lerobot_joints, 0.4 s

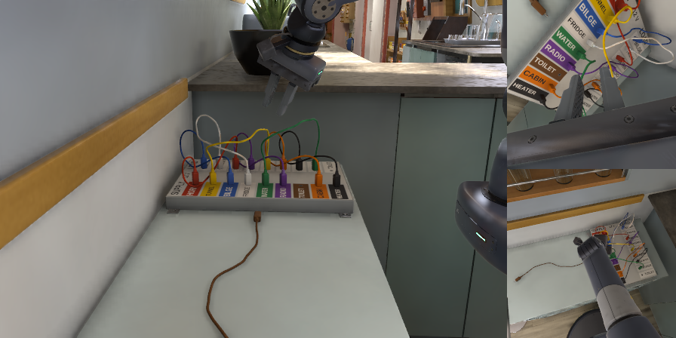R joints 0 22 94 -32 49 -47, 526 -88 226, 31 -40 -86, 84 -32 44, 23. Torso joints 382. Base. Camera 514 871 383, 5 -96 -29, -100 -6 0
{"j1.pos": -0.1, "j2.pos": 22.1, "j3.pos": 94.3, "j4.pos": -32.1, "j5.pos": 48.8, "j6.pos": -47.3, "grip.pos": 21, "t1.pos": 381.7, "forward.pos": 0.0, "left.pos": 0.0, "turn_left.pos": 0.0}

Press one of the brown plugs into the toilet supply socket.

{"j1.pos": -13.3, "j2.pos": 41.5, "j3.pos": 84.9, "j4.pos": -44.6, "j5.pos": 60.8, "j6.pos": -38.2, "grip.pos": 21, "t1.pos": 381.6, "forward.pos": 0.0, "left.pos": 0.1, "turn_left.pos": 0.0}
